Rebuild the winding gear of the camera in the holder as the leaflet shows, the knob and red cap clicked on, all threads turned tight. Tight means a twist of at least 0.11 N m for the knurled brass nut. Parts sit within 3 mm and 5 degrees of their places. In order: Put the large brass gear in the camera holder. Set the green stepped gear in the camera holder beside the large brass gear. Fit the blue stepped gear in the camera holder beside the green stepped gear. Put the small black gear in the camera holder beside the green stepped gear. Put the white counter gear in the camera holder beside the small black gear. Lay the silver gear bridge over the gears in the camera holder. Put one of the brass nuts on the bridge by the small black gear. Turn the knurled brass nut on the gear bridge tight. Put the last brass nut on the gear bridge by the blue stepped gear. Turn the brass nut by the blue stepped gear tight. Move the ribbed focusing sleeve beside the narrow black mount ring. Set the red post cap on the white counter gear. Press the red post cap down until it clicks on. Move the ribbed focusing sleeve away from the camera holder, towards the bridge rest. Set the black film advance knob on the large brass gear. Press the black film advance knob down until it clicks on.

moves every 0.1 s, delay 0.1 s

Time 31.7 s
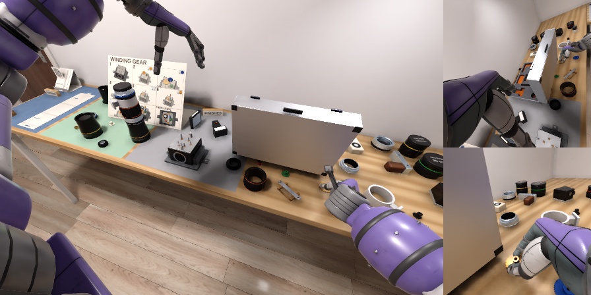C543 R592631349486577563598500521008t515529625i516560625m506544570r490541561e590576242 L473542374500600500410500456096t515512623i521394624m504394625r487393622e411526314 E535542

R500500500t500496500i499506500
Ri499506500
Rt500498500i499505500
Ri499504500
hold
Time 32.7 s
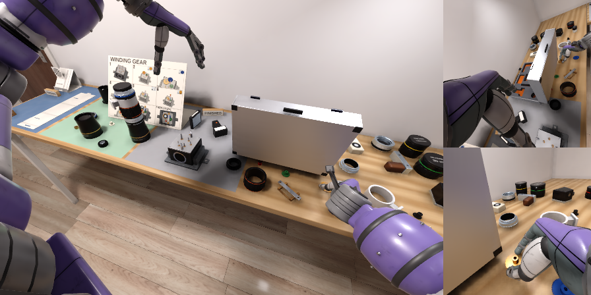C543 R593629347486577563598500521016t515525625i515568625m506544570r490541561e592576240 L473542374500600500410500456096t515512623i521394624m504394625r487393622e411526314 E535542

R498486489t500502499i500498500m500500502r500499504
R492485490t500503499
R486485492m500500502r500500503
R484485492i500499500m500500502
R485486493m500500502e504495498
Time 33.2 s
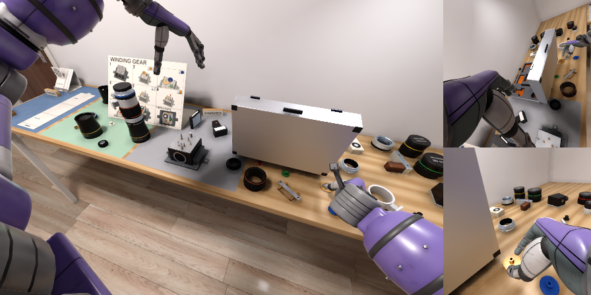C543 R587620341486576563598500521012t515528624i515566626m506544573r490540566e595575236 L473542374500600500410500456096t515512623i521394624m504394625r487393622e411526314 E535542

R491492496e503495500
Re501498500
hold
hold
R506504503
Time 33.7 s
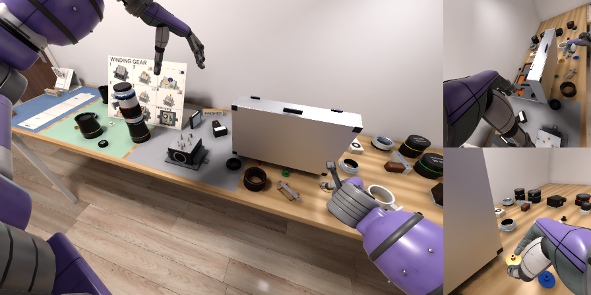C543 R586619341486577563598500521012t515528624i515565626m506544574r490540566e596574236 L473542375500600500410500456096t515512623i521394624m504394625r487393622e411527314 E535542

R513509505
R516512506
R515512506
R512512507
R508512508
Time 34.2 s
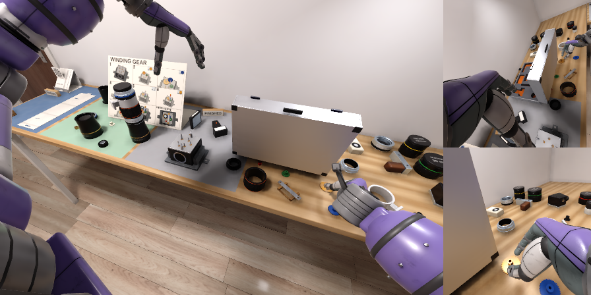C543 R593625344486577563598500521012t515528624i515565626m506544574r490540566e595575237 L473542375500600500410500456096t515512623i521394624m504394625r487393622e411526314 E535542

R504511508
R501510508
R498509508
R498508507
R499505504
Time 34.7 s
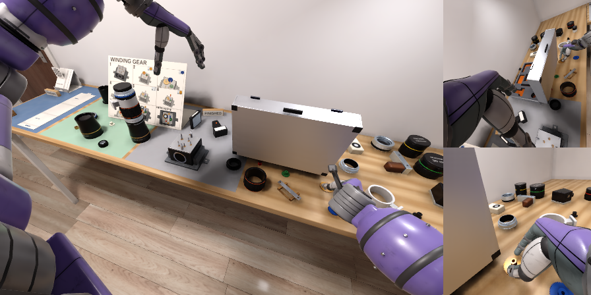C543 R593630348486577563598500521012t515528624i515565626m506544574r490540566e590576241 L473542375500600500410500456096t515512623i521394624m504394625r487393622e411526314 E535542

hold
hold
hold
Rt500504500i501494500
hold
Rt500504500i501493500
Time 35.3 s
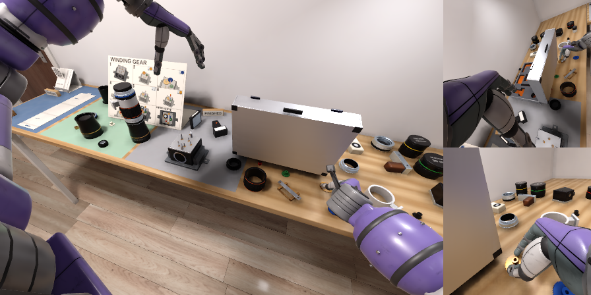C543 R593631349486577563598500521007t515530624i516561626m506544574r490540566e590576241 L473542375500600500410500456096t515512623i521394624m504394625r487393622e411526314 E535542

Rt500504500i501494500
Rt500504500i501494500
Rt499504500i500496500
Rt500502499i500495498
Rt500506498i501491496m500500497r500500498
